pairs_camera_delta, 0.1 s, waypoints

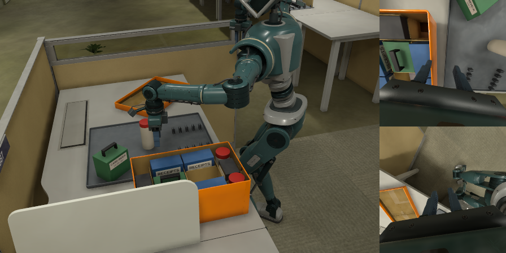R 276 -459 1893, 4 84 54, 88 22 -41, 26. L -125 49 1335, 3 85 52, -3 -52 85, 53. Base. Camera 949, -4 -85 -53

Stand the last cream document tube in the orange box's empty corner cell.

R: position x=-1 y=-1 z=+0 rotation rx=+0.0 ry=-0.2 rz=-0.1 | L: position x=-27 y=-41 z=+68 rotation rx=+0.3 ry=+5.4 rz=+3.4 grip=+7 | base forward=+0 left=+0 turn_left=+0.0
